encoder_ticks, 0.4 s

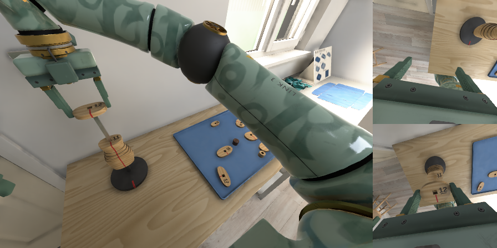R joints 123 -6 -81 55 -129 136 8, 539 54 344, 0 0 -100, 8 -100 0, 71. L joints 138 59 -101 122 156 -120 103, 414 256 298, 0 0 -100, 0 -100 0, 110. Torso joints 220. Base. Head -28 42. Camera 193 -39 520, 66 -35 -67, -47 -88 0
3444,1980,1131,2668,583,3592,2145,71,3623,2722,899,3433,3822,684,3222,110,220,0,0,2048,1729,2525

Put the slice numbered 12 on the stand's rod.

3381,2025,1154,2809,537,3520,2265,70,3622,2722,899,3432,3822,684,3222,110,220,0,0,2048,1729,2525
